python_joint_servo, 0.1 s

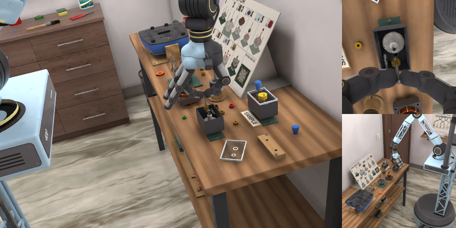R joints 12 39 34 119 -33 36 -125, 581 156 110, -7 1 -100, -98 18 7, 1, tips 0 -14 157, 30 108 171, 0 10 160, -30 108 171. Torso joints 566. Camera 345 -730 615, 12 85 -51, 96 -24 -16
arm.servo_j([0.206, 0.679, 0.591, 2.079, -0.580, 0.624, -2.176])
arm.gripper.move(0.001)
arm.move_thumb(0.000, -0.014, 0.157)
arm.move_index(0.030, 0.108, 0.171)
arm.move_middle(0.000, 0.010, 0.160)
arm.move_ring(-0.030, 0.108, 0.171)
torso.move(0.566)

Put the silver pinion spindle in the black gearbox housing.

arm.servo_j([0.212, 0.687, 0.593, 2.080, -0.579, 0.618, -2.181])
arm.gripper.move(0.000)
arm.move_thumb(0.000, -0.010, 0.155)
arm.move_index(0.030, 0.107, 0.171)
arm.move_middle(0.000, 0.004, 0.156)
arm.move_ring(-0.030, 0.107, 0.171)
